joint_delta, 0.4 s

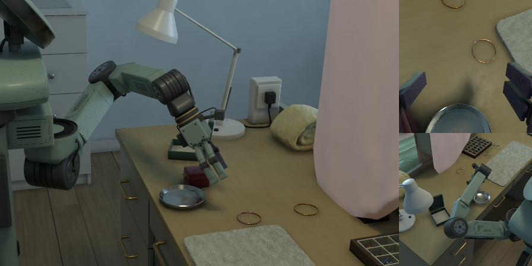R joints -60 109 58 131 78 72 -58, 620 -160 841, 45 -37 -81, -45 -88 16, 103. Torso joints 409. Camera 125 -1424 1464, 30 88 -36, 95 -31 4

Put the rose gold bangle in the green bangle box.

R603510572449552454540468
